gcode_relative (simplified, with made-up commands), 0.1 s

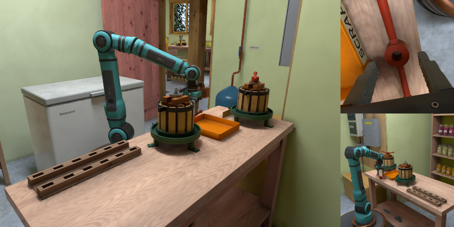R 132 456 59, 0 0 -100, -66 -75 1, 58. Base. Camera 1502 406 500, -95 -5 -32, -6 100 0

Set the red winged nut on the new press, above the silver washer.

G91 G1 X-0.2 Y-0.1 Z-6.6 A0.2 B-0.1 C0.0 S58.4
